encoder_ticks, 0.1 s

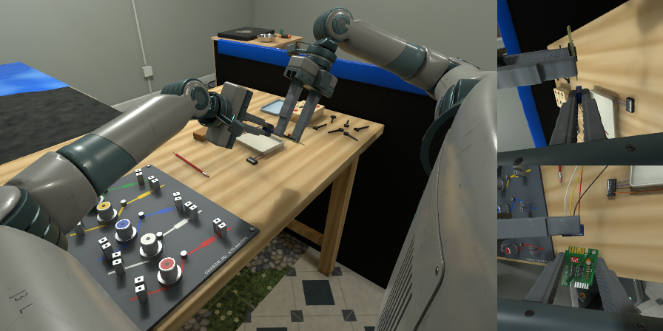R joints -5 79 25 128 113 -86 -115, 405 -378 135, 14 52 -85, -40 -75 -53, 49. L joints 81 -5 -83 87 99 -41 68, 465 -382 133, -22 -82 -53, 14 51 -85, 8. Torso joints 581. Camera 161 215 467, 43 -72 -55, -86 -50 -1
1987,2950,2335,3504,3334,1069,739,49,2969,1989,1106,3033,3170,1578,2826,8,581

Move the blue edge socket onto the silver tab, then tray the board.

1955,2960,2357,3504,3339,1082,1070,39,2968,1986,1108,3025,3174,1575,2818,0,581
